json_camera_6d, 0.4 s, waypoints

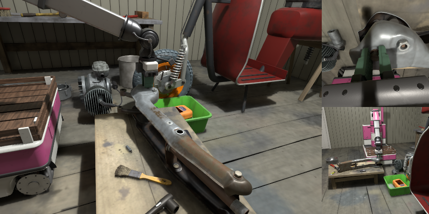R -57 -100 804, -5 88 48, 40 46 -79, 15. Camera 666, 4 -88 -47
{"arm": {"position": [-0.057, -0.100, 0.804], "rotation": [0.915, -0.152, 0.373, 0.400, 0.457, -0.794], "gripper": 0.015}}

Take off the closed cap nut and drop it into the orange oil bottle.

{"arm": {"position": [-0.057, -0.102, 0.802], "rotation": [0.249, -0.450, 0.857, 0.967, 0.159, -0.198], "gripper": 0.000}}
